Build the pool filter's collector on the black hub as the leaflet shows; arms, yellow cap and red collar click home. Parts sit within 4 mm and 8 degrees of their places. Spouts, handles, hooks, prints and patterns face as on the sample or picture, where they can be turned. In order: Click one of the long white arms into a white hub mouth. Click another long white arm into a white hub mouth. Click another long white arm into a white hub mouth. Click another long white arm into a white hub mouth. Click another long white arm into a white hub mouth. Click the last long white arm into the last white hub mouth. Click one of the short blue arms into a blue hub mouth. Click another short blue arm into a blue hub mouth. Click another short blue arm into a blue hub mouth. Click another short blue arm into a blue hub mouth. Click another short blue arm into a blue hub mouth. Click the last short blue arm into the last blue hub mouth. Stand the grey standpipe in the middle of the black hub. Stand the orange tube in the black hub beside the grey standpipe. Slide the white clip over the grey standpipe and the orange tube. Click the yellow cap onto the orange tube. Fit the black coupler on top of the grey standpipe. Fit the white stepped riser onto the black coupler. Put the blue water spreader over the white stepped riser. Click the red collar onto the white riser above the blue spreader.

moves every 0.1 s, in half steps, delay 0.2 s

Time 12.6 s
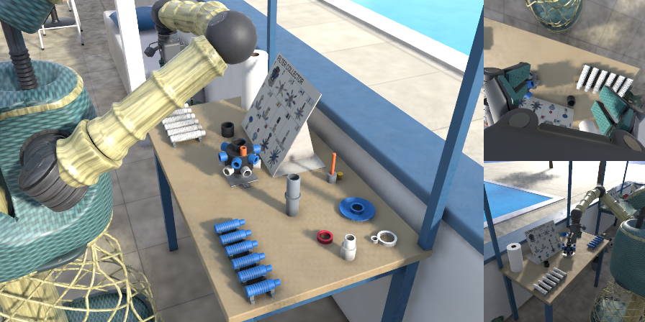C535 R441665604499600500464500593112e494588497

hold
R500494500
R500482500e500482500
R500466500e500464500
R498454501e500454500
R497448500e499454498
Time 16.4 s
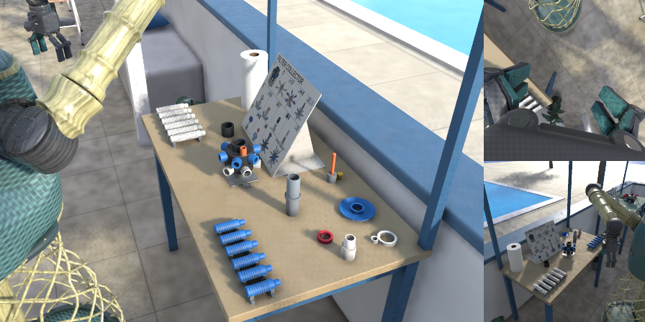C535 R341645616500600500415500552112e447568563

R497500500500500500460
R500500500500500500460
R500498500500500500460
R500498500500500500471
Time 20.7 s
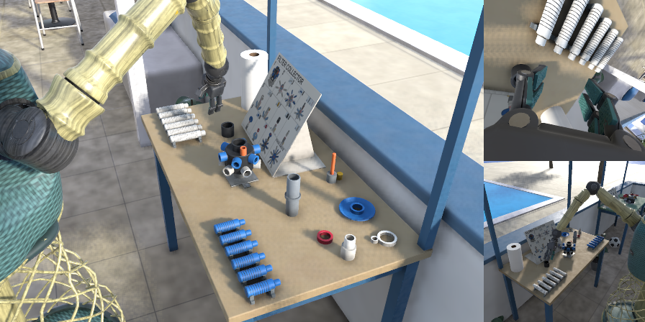C535 R468711650482588543452453574070e465568547

R571526438469514492500e488504516
R568518441474514491500e488502516
R562512446476512491500e486502515
R556506451478512490500e488502513
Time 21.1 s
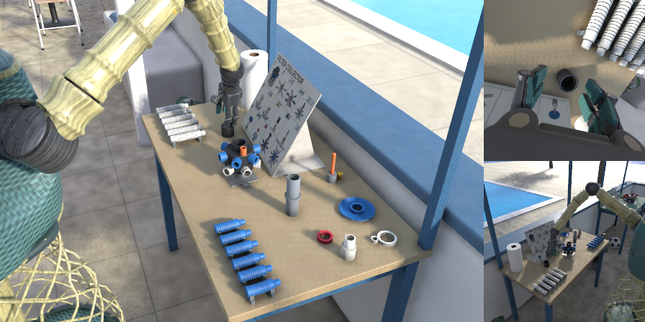C535 R487719634489597521460477589070e463569551

R550504457481512490500e489502512
R541502464485510492500e491502511
R532502472486508493500e494504508
R524500479490506495500
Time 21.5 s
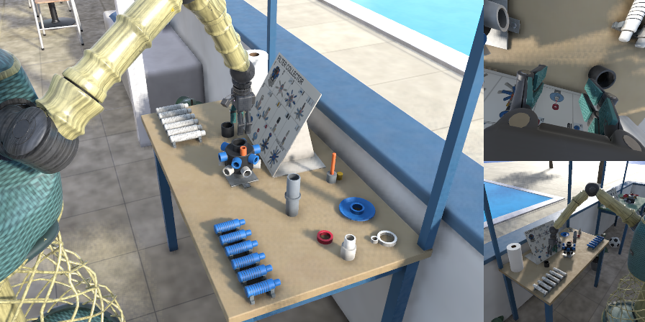C535 R499721623496600506468493594070e461570552

R515498487493502495500
R505498493
hold
hold
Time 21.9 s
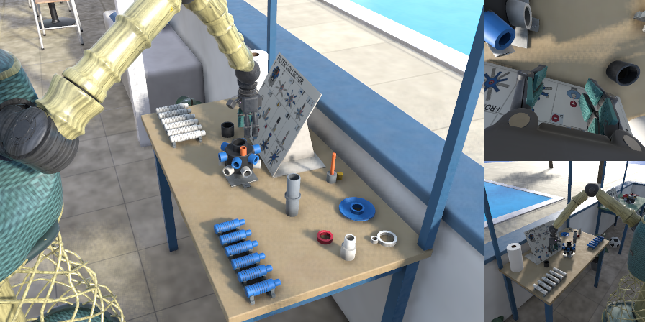C535 R503721619500600500471500596070e461570553

hold
R500510500500502500500
R499520498
R499538496498500501500
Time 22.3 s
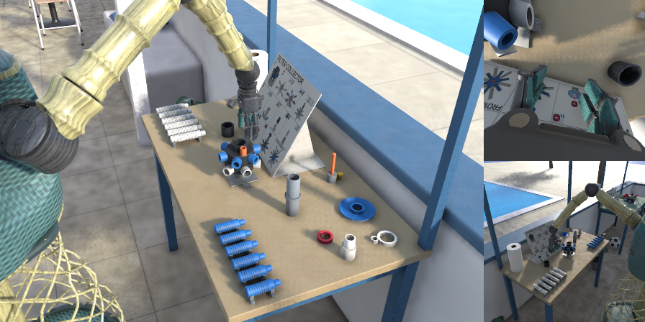C535 R503721619500600500471500596070e460571554

R499552493
R500558494
R502556499
R504544502
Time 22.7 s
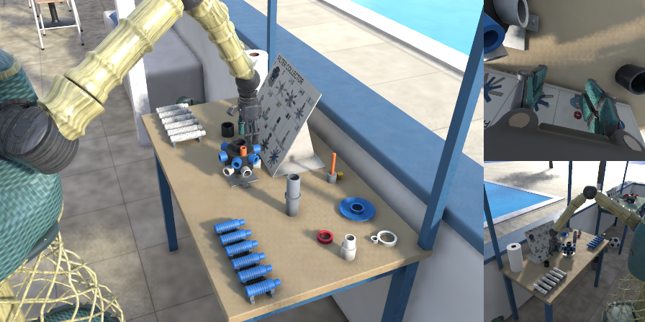C535 R503732618499600499471501596070e463577557

R511530504
R518514505
R525502507
R532500509
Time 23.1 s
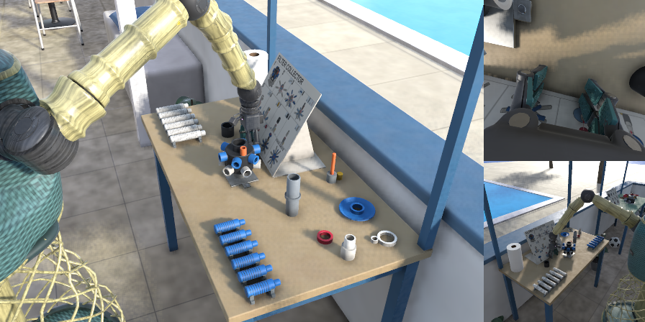C535 R505739618499600499471501596070e465583559

R533504511
R533504511500500500500
R535506509
R532508509
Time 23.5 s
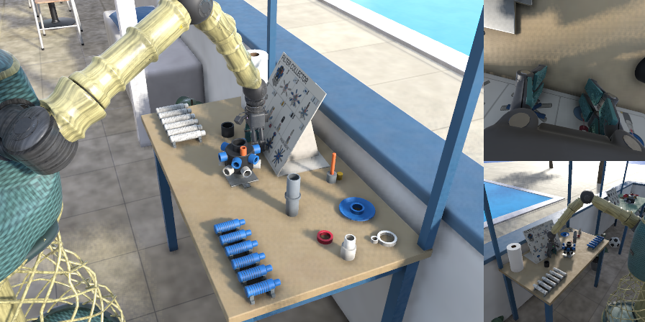C535 R511738620499600499471501596070e467586559

R525506507e514514495
R517506504
hold
hold
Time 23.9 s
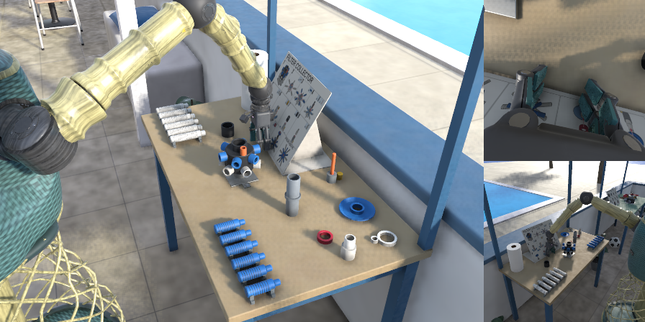C535 R515738621499600498471501596070e469588558

hold
R503500500500500500490
R497490500500500500490
R487472498500500500490
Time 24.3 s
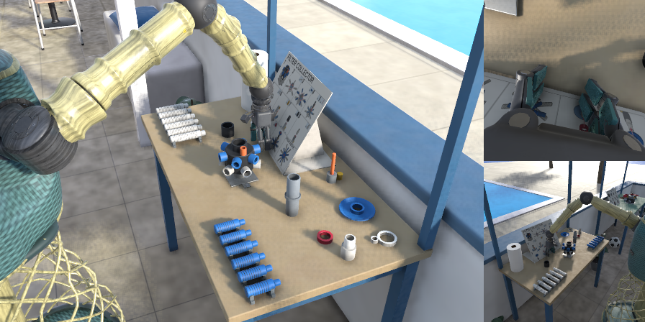C535 R515737621499600499471501596068e469588558

R472454498500500500473
R456452501
R466472503
hold
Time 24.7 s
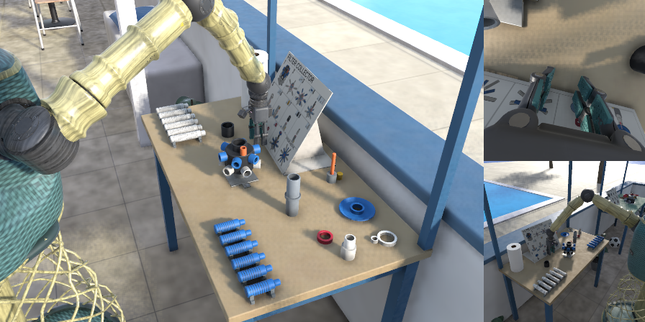C535 R510730621499600499471501596034e465580557

R500502500
hold
hold
R492488499
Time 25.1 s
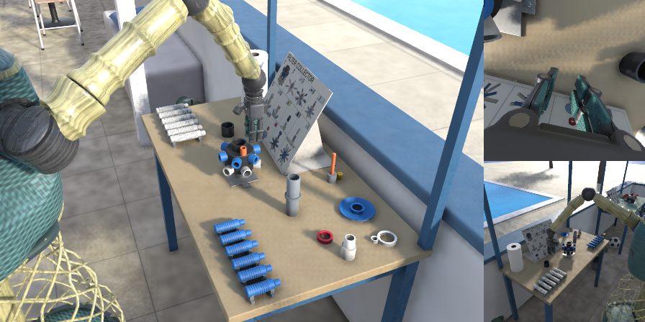C535 R509729621499600499471501596034e464579557

R484482500
R464476505
R441472512500498500500
R412470521500496500500
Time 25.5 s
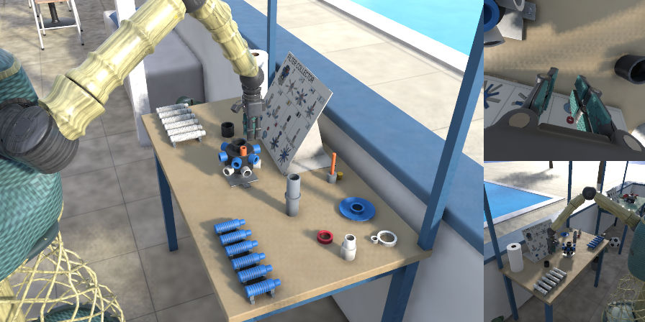C535 R506727621499600499471501596034e463577557

R392472528500496500500
R383472531499496498500
R382472529500494500500
R379470529
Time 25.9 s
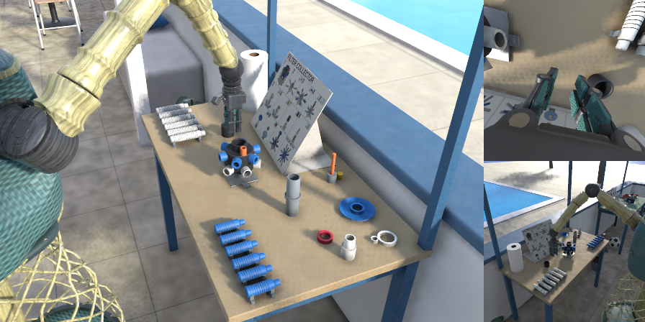C535 R483720627500600499469501595034e447567562

R381472528498496501500e429468517
R389476528498496501500
R405482525500496500500
R425498518
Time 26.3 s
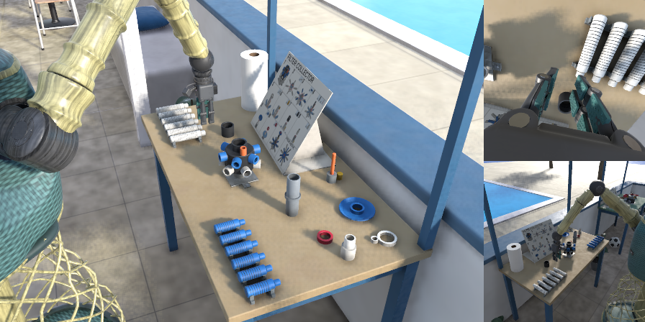C535 R458714634500600499465501594034e431559566

R447514512500498500500
R473522508
R493520504
R500512500
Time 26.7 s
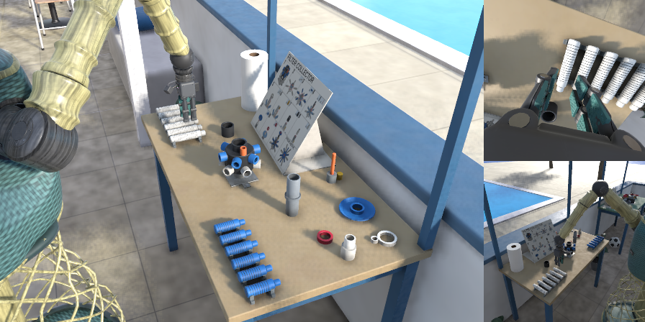C535 R445715637501600499464501593034e422560570

hold
hold
hold
hold
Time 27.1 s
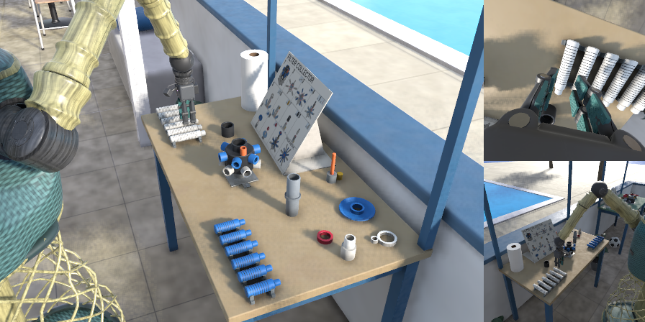C535 R445717637501600499464501593034e423561570

R500508500
R500518500
R500536500500498500500
R500550500
R500560500
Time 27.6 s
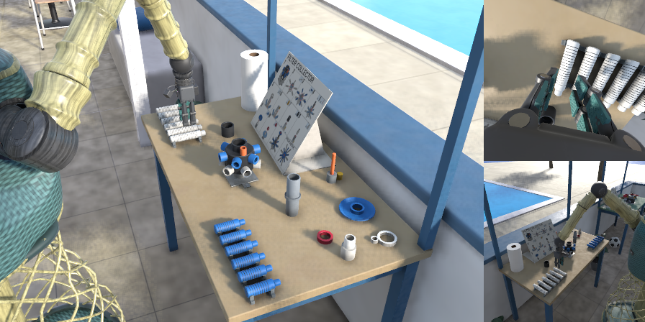C535 R445720637500600499464501593034e424563572

R500558500
R497550500
R497540500
R500528500
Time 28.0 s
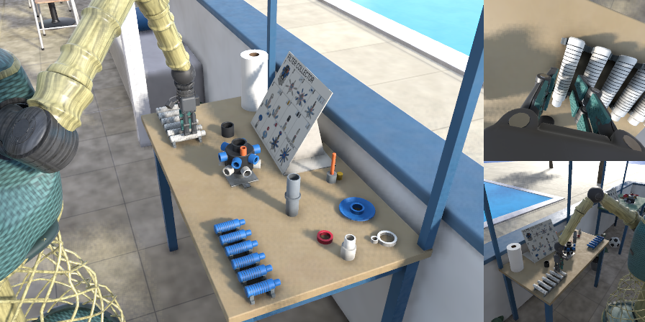C535 R445732637500600499463501593034e425572578

R500518500
hold
R500500500
R500498500500500500466
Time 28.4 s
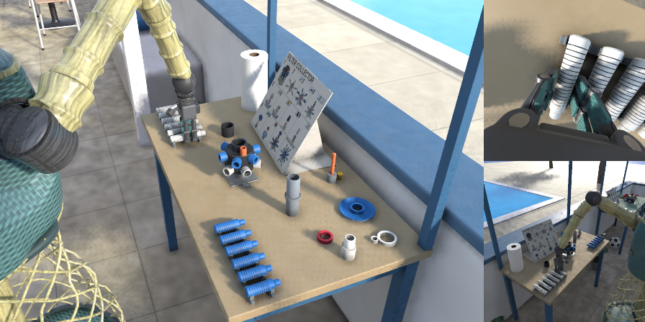C535 R445738637500600499463501593034e426575580

hold
hold
hold
hold
